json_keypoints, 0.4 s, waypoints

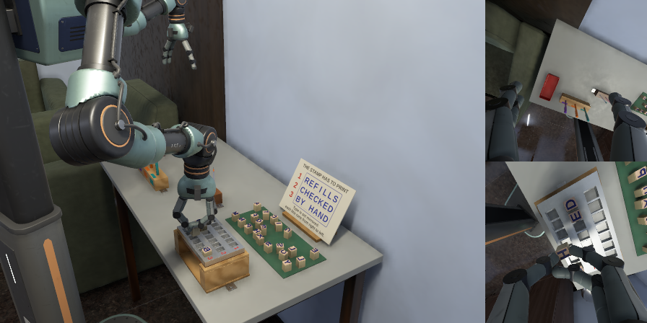R 158 -315 135, -5 4 -100, 73 -68 -6, 2, tips 0 -19 145, 12 12 145, -12 -12 128. L 656 238 375, 0 0 -100, 0 -100 0, 126, tips 0 75 145, 12 -74 147, -12 -74 147. Base. Camera -433 -934 733, 70 56 -44, 62 -78 -1
{"right": {"points": [164.1, -319.1, 254.4, 150.1, -307.1, 135.4, 166.1, -322.2, 134.0], "thumb": [0.0, -18.8, 145.5], "index": [11.5, 12.3, 144.9], "middle": [-11.5, -11.8, 128.1]}, "left": {"points": [656.3, 237.5, 494.9, 656.1, 164.6, 374.8, 656.0, 310.7, 375.0], "thumb": [0.0, 75.1, 145.4], "index": [11.5, -74.1, 146.5], "middle": [-11.5, -74.1, 146.5]}, "base": [0.0, 0.0, 0.000]}

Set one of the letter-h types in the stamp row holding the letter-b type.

{"right": {"points": [165.2, -319.6, 250.6, 151.9, -308.3, 131.4, 166.5, -321.9, 130.2], "thumb": [0.0, -14.4, 143.6], "index": [11.5, 6.7, 142.9], "middle": [-11.5, -11.6, 128.9]}, "left": {"points": [656.2, 237.7, 494.9, 656.1, 164.8, 374.8, 656.1, 310.9, 375.0]}, "base": [-0.3, 0.4, 0.000]}
